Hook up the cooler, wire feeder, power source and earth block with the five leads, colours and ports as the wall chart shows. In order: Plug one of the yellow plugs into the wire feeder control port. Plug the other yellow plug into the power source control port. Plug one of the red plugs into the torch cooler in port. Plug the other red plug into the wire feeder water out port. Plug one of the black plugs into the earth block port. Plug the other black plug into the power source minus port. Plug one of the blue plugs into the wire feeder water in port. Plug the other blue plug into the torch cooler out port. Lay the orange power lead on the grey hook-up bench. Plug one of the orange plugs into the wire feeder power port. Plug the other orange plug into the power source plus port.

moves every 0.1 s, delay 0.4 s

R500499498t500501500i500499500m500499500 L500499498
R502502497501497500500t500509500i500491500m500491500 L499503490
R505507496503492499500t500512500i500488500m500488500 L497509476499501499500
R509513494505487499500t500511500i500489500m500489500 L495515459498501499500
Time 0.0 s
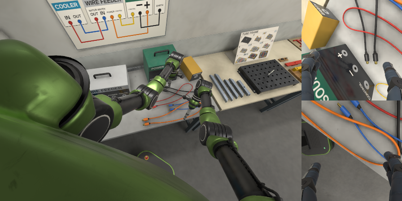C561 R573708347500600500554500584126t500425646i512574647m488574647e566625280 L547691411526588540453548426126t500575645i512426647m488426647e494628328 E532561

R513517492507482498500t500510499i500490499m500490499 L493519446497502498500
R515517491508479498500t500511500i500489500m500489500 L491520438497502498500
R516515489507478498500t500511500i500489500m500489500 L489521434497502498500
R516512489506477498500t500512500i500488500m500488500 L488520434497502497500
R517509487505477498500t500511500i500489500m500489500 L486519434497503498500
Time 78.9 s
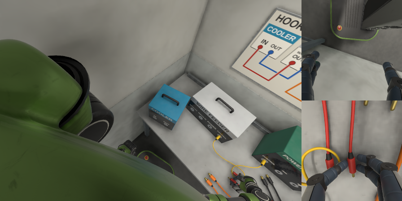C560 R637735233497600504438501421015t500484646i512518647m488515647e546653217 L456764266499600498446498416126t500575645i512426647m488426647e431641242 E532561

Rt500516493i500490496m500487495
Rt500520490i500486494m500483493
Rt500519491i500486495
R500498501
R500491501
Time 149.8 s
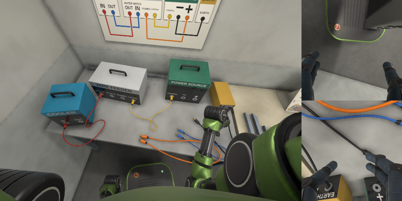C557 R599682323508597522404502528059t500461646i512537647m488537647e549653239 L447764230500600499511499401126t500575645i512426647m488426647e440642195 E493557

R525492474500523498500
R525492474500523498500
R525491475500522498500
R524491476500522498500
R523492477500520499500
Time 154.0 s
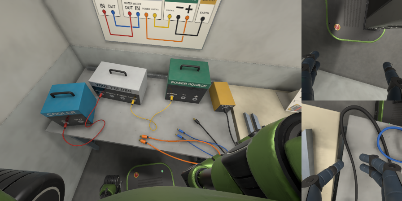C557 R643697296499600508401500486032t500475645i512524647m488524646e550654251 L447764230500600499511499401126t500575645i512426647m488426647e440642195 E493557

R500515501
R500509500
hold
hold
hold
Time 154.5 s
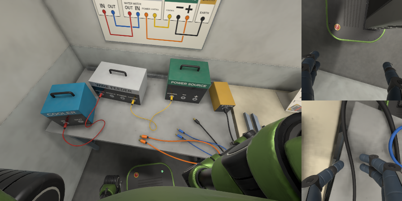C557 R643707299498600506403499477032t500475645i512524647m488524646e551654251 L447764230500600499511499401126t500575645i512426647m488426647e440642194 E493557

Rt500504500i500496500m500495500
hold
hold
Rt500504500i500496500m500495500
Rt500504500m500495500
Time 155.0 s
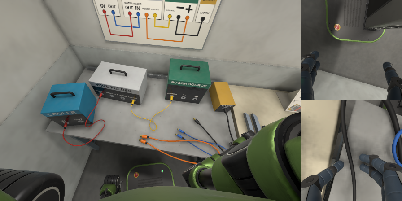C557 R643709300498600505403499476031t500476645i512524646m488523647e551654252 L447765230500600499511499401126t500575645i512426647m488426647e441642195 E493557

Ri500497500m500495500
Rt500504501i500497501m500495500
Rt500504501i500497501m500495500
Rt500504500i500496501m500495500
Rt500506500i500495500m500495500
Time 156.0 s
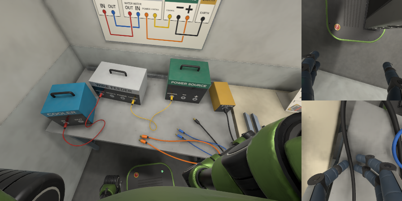C557 R643708300498600506403500476010t500486646i512516647m488510647e551654252 L447765230500600499511499401126t500575645i512426647m488426647e441642195 E493557

Ri500495500
Ri500494500
Ri500494500
Rt500502499i500494500
Ri500493499
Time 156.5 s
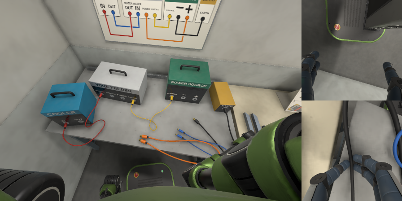C557 R643708300499600506403500476006t500487647i512510647m488510648e551654252 L447765230500600499511499401126t500575645i512426647m488426647e441642195 E493557

R500504500501500500500i500493499
Rt500504498i500497498m500496498
Rt500509497i500494497m500493497
Rt500513495i500491496m500490496
R500503500500500500500t500514495i500490496m500489496
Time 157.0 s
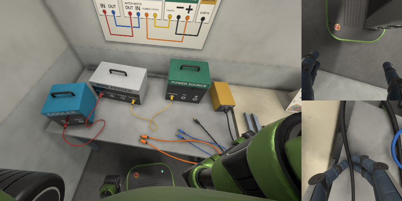C557 R643708300498600506403500476006t500485647i512506648m488509648e551654252 L447765230500600499511499401126t500575645i512426647m488426647e441642195 E493557

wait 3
R500495500
R500486500
R500475500
R499468501500501500500
R494468504500503500500
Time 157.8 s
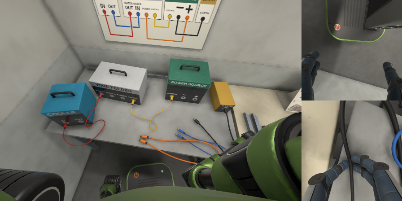C557 R643708299499600506403500476005t500486646i512507647m488508647e551654251 L447764230500600499511499401126t500575645i512426647m488426647e441642195 E493557

R487472509500506500500t500513494m500489495
R479482514500508500500
R475493518500509500500
R474500519500508500500
R476503516501507500500
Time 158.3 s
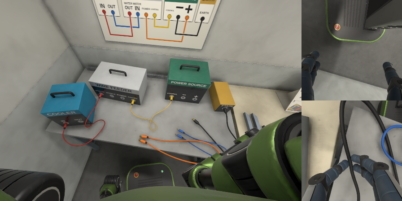C557 R642698300499600506402500478005t500486646i512507647m488509648e551654252 L447764230500600499511499401126t500575645i512426647m488426647e440642195 E493557

R484502512
hold
R497500503
hold
hold
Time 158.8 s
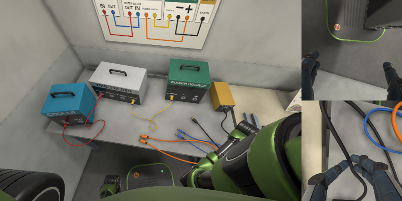C557 R632696306500600506401501489005t500486646i512506647m488510648e548654249 L447764230500600499511499401126t500575645i512426647m488426647e440642195 E493557

hold
R497507499500502500500
R494514497500504500500
R491521494500505500500
R491523493500506500500
R492522494500506500500
R493519495500505500500
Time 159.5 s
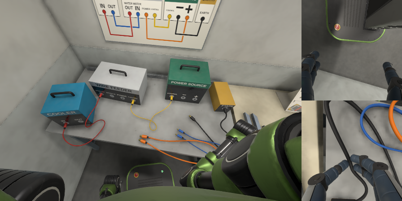C557 R631697307500600506400501490005t500485646i512506647m488510648e547654248 L447764230500600499511499401126t500575645i512426647m488426647e440642195 E493557

R495512497
R497506499t500513495
Rt500508497i500497498m500494497
Rt500498498i500509499m500505498
Rt500492500i500516500m500512499
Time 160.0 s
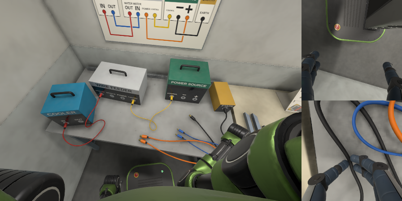C557 R628706304500600506400500498005t500486646i512505647m488510648e544653245 L447764230500600499511499401126t500575645i512426647m488426647e440642195 E493557

Rt500490500i500517501m500512499
Rt500491501i500511501m500510500
Rt500494500m500505500
Rm500501500
hold
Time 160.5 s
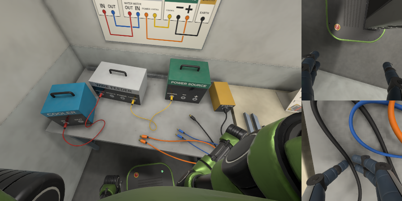C557 R627707304500600506400500499013t500483645i512511646m488514647e544653245 L447764230500600499511499401126t500575645i512426647m488426647e440642195 E493557

Rt500500499
Rt500501500
Rt500502500
Rt500503500
hold
Rt500503500
R500493500
R500481499
R500470499497499500500
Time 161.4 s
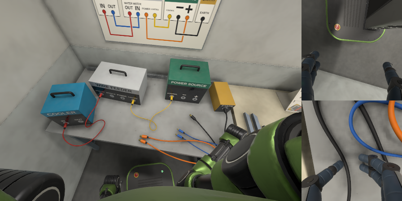C557 R627707304500600506400500499031t500475645i512522647m488523647e544653245 L447764230500600499511499401126t500575645i512426647m488426647e440642195 E493557

R499464499491498500500
R497462500485497499500
R496461500482497499500t500499500
R495462500481496499500
R495463499481496500500
R496467499483497500500
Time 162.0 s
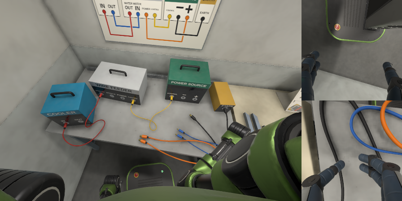C557 R627699304500600503400500498029t500477646i512522647m488523647e545653245 L447764230500600499511499401126t500575645i512426647m488426647e440642195 E493557

R497473499486498500500
R497481499490498500500
hold
hold
hold
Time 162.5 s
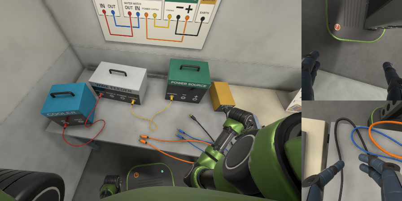C557 R625683303502597477400501492029t500476646i512522647m488523647e553654252 L447764230500600499511499401126t500575645i512426647m488426647e440642194 E493557

hold
R491502509503497500500i500501500
R481505519506493501500
R469508530509489502500
R462509537512486502500
R457510540513484503500
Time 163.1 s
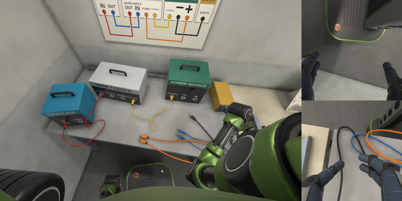C557 R625678302503595468400500491029t500476646i512522647m488523647e555654255 L447764230500600499511499401126t500575645i512426647m488426647e440642194 E493557

R456511542514484504500
R456512543514484505500
R457513543514484506500
R457515543513483506500
R458517542513483507500
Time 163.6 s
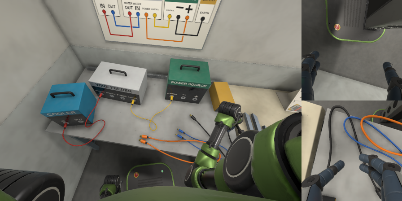C557 R613682315505598481403500475030t500476646i512523647m488523647e552654250 L447764230500600499511499401126t500575645i512426647m488426647e440642194 E493557

R459520540512484507500
R462521538512486507500
R468519532509489506500
R475516525506493504500
R485510516
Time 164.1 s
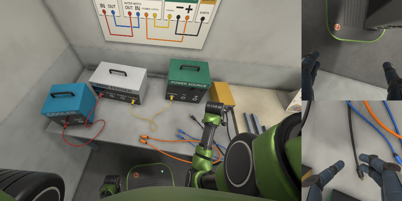C557 R595688334500600500412500453030t500476646i512523647m488523647e552654247 L447764230500600499511499401126t500575645i512426647m488426647e440642194 E493557

hold
R498501502
hold
hold
hold
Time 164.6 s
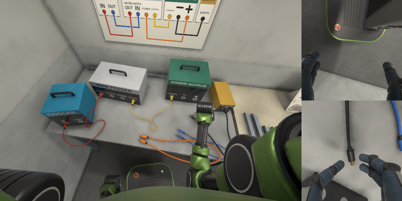C557 R582695347492599510420500440030t500476646i512523647m488523647e553654248 L447764230500600499511499401126t500575645i512426647m488426647e440642194 E493557

R501507500501499501500
R501514501502497502500
R501520500502496502500
R501522501503496502500
R501522500502497502500
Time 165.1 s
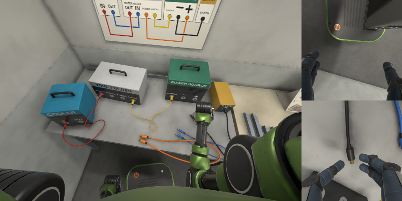C557 R582695347492599511420500440030t500476646i512523647m488523647e553654248 L447764230500600499511499401126t500575645i512426647m488426647e441642194 E493557

R501520500
R500516500
R500512500501499500500
R500507500
hold
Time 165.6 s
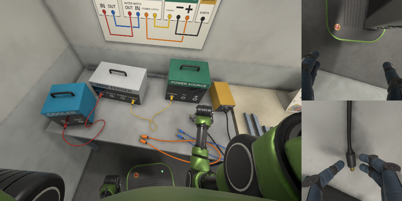C557 R582704348488598513423499436030t500476646i512523647m488523647e552654246 L447764230500600499511499401126t500575645i512426647m488426647e440642194 E493557

hold
hold
Rt500505500i500495500m500495500
hold
Rt500505500i500495500m500495500
Rt500505500i500495500m500495500
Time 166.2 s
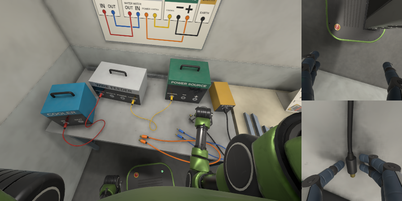C557 R582708348488598514424500435030t500476646i512523647m488523647e552654246 L447764230500600499511499401126t500575645i512426647m488426647e441642195 E493557

Rt500503500i500495500m500495500
Rt500500499i500495500m500499500
Rt500507498i500496499m500495498
R500501500t500519492i500488495m500486494
Rt500530485i500479491m500477490
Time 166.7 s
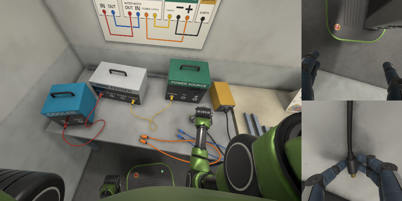C557 R582708348488598514424500435019t500481646i512518647m488518647e552654246 L447764230500600499511499401126t500575645i512426647m488426647e441642195 E493557

Rt500531482i500476488m500475488
R500497500t500530483m500474488
R500491500
R500482500t500529484
R500473500
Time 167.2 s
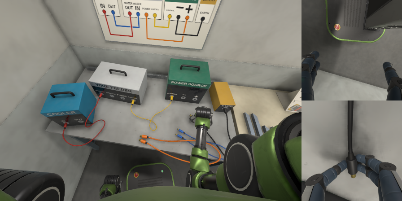C557 R582708348488598514424500435016t500484645i512516646m488517647e552654246 L447764230500600499511499401126t500575645i512426647m488426647e441642194 E493557

R500467500
R500464500
R500469500
hold
R500492500
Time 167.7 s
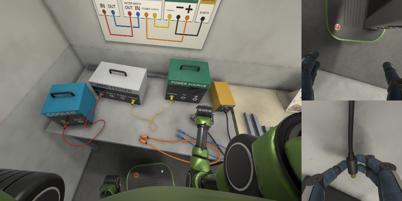C557 R582702348488598514424500435015t500484644i512516646m488517647e552654246 L447764230500600499511499401126t500575645i512426647m488426647e440642194 E493557

hold
hold
R495499502499505499500
R489498505499510499500
R482498508498516499500
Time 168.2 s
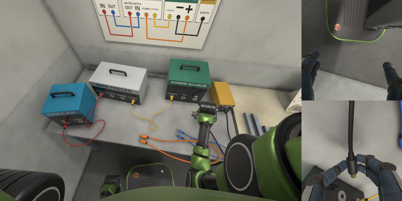C557 R582693348488598514424500435015t500485644i512516646m488517647e552654247 L447764230500600499511499401126t500575645i512426647m488426647e440642194 E493557

R479498510498519499500
R477498512498521499500
R477498513498522499500
R477498514498523499500
R478498515498523499500
R479499517497523499500
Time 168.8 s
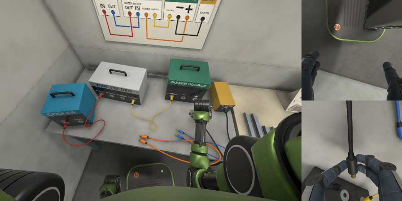C557 R577692350491599514415500448015t500485644i512516646m488517647e553654250 L447764230500600499511499401126t500575645i512426647m488426647e440642194 E493557

R481501518497523500500t500528485i500475488
R483501521497522500500
R486502522497522500500
R490503523497521500500
R495505524498520500500
